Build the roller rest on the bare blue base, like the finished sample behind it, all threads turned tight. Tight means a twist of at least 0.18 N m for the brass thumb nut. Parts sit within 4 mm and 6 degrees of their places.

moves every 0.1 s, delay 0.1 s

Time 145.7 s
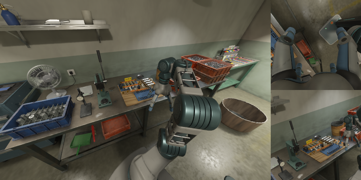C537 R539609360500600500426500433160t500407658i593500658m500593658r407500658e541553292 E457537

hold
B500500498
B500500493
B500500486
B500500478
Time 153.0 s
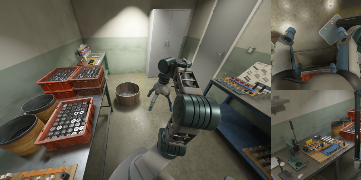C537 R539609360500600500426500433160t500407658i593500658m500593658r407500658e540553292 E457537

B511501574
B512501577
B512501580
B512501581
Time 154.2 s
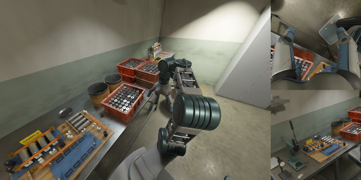C537 R539609360500600500426500433160t500407658i593500658m500593658r407500658e540553292 E457537

B508501551
B507501544
B506501537
B504501530
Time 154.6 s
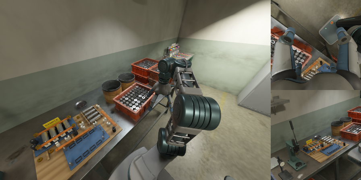C537 R539609360500600500426500433160t500407658i593500658m500593658r407500658e540553292 E457537

R501500500 B503501521
B502501513
hold
hold
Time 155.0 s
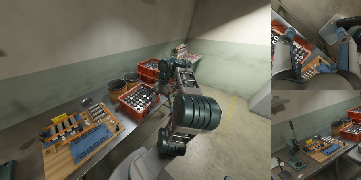C537 R539609360500600500426500433160t500407658i593500658m500593658r407500658e540553292 E457537

hold
hold
B500500500
E510503
E534510
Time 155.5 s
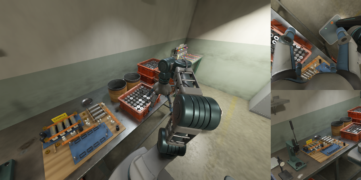C537 R539609360500600500426500433160t500407658i593500658m500593658r407500658e540553292 E457537

E567519
E598528
E619533
E625535
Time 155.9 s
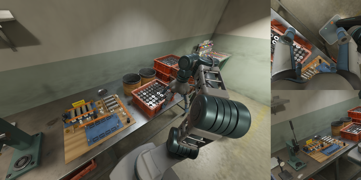C541 R569608347500600500413500451160t500407658i593500658m500593658r407500658e554552281 E471541

E614532
E588525
E553515
hold
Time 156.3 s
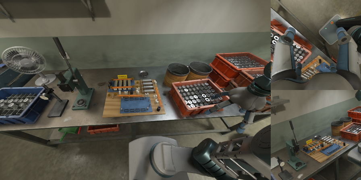C549 R617605300500600500400500499160t500407658i593500658m500593658r407500658e573549249 E499549

hold
hold
hold
hold
hold
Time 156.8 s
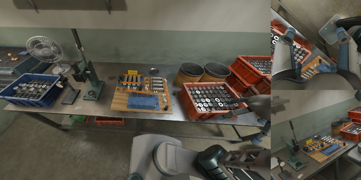C551 R623604290500600500400500508160t500407658i593500658m500593658r407500658e575548243 E504550

R500500501
R499502507500498501500
R495506523501495502500
R489512544502491503500
R480518563503486504500
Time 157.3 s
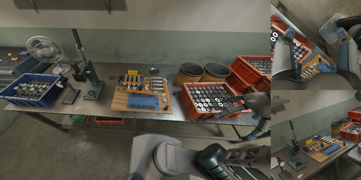C550 R621607300497600501400497501160t500407658i593500658m500593658r407500658e578548247 E504550

R469524577503482504500
R457529585502479504500
R444534587501478502500
R434537582501477500500
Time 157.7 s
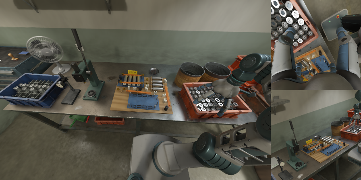C551 R607617329491600501403491476160t500407658i593500658m500593658r407500658e583548261 E504550

R429537571501477497500
R430536557502478496500
R436532544502480495500
R447526530502483495500
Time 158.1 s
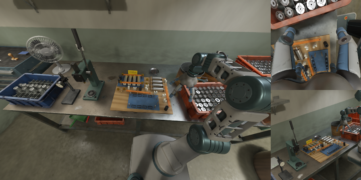C551 R575634359495600499418496443160t500407658i593500658m500593658r407500658e579550290 E504550

R461518519502488495500
R478510509501493497500
R492503503
R499501501
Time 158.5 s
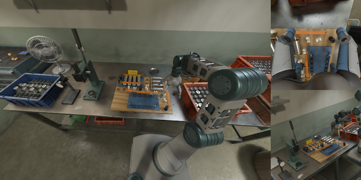C551 R565640364500600499425500434160t500407658i593500658m500593658r407500658e574551297 E504550

hold
hold
R500500500
R500501500
hold
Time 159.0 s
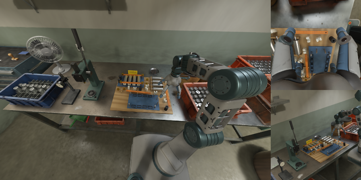C551 R564640364500600500425500434160t500407658i593500658m500593658r407500658e574551297 E504550

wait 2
Rt500483491i499500499m500499499r501500499
Rt500472482i480500506m500480506r520500506
Rt500472481i480500506
Rt500481485i480500505m500480505r520500505
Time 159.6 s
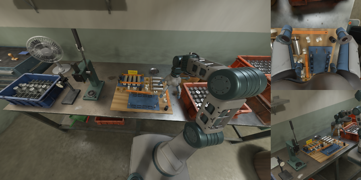C551 R564640364500600500425500434160t500387646i585500660m500585660r415500660e574551297 E504550

Ri479500503m500479503r521500503
Ri479500502m500479502r521500502
Ri479500501m500479501r521500501
Ri480500500m500479500r520500500
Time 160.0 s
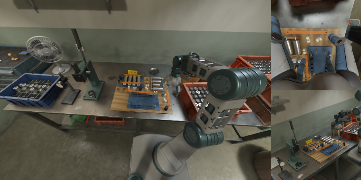C551 R564640364500600500425500434160t500374636i564500664m500564664r436500664e574551297 E504550

Ri485500499m500479499r515500499
Ri488500498m500480497r512500498
Ri492500498m500480496r508500498
Ri493500498m500480495r507500498
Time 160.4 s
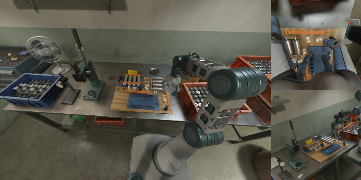C551 R564640364500600500425500434144t500374636i543500663m500537663r457500663e574551297 E504550

R498500501i494500497m500481494r506500497
R487500505500502500500i494500497m500481493r506500497
R473500510500506500500i495500497m500482492r505500497
R459500516500511500500i494500497m500482491r506500497
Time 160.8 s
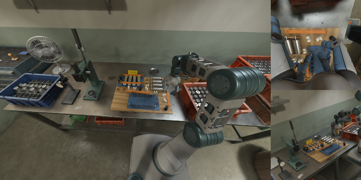C550 R562640365500600500424500435125t500374636i536500661m500518658r464500661e572551298 E504550

R450500521501515500500m500483490
R445500523500518500500m500484489
R443499523500520500500m500485488r501500499
R443499523500520500500m500485487
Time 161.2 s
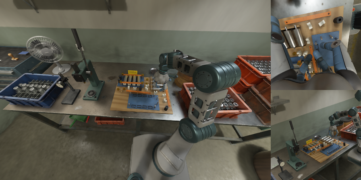C551 R543640373500600500412500452104t500374636i531500658m500497647r469500658e563552308 E504550

R445500522501519501500m500486486
R452500519501514501500m500489488
R462500515500510500500m500493490
R478501509500505500500m500496492
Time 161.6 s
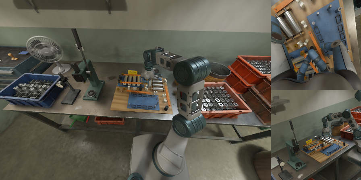C551 R520640383500600500403500477088t500374636i531500658m500481632r469500657e550556320 E504550

R492502503m500498493
R501501500m500498494
Rm500499494
R500501500m500499494
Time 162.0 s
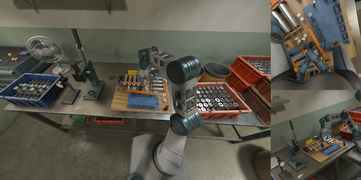C551 R514640385500600500402500481084t500374636i531500658m500477623r469500657e546558323 E504550

Rm500499494
Rm500499494
Rm500499493
R500500502500502500500m500500493
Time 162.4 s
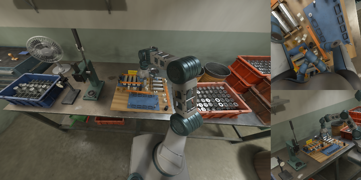C551 R514641385500600500402500481083t500374636i531500658m500476616r469500657e546557323 E504550

R501499511500508500500m500500494
R501499520500515500500m500500494
R501499526500522500500m500500493
R502499527500527500500m500500493
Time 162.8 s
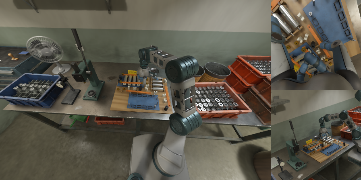C551 R514640391500600500400500496082t500374636i531500658m500476608r469500657e544560328 E504550

R502498528501526500500m500501493
R502499526501522500500m500501494
R501501517500513500500
R501502506500505500500
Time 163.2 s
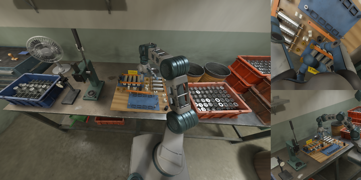C551 R515640402500600500405500531083t500374636i531500658m500476600r469500657e541564336 E504550

hold
R500500499
hold
hold
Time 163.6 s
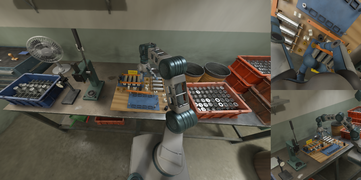C551 R515640402500600500406500533083t500374636i531500658m500476599r469500657e541564336 E504550

hold
R512503504500508500500
R525507509500517500500
R533509512500525501500
R533509512500530501500
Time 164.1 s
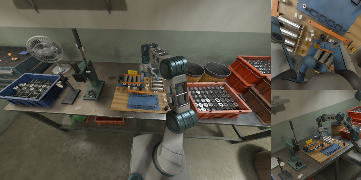C551 R520642404500600500410500544083t500374636i531500658m500476599r469500657e543565337 E504550

R531508512500533500500
R530508511500533500500
R528507510500533500500
R526507510500533500500
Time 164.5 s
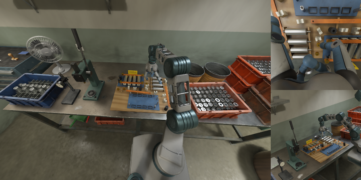C551 R534645409500600500440500580083t500374636i531500658m500476599r469500657e548566340 E504550

R524507510500532500500
R524507509500532500500
R525506508500533499500
R525506509501533499500
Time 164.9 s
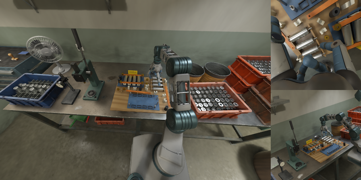C551 R544648413499600500484500599083t500374636i531500658m500476599r469500657e552569343 E504550

R524507509501532500500
R524507509500532500500
R525506509500533500500
R525507509500533500500
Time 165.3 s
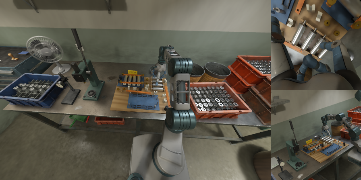C551 R556652417500600500538500593083t500374636i531500658m500476599r469500657e556573347 E504550

R527507510500532500500
R528507510501532500500
R530508511501533500500
R531509511500532500500
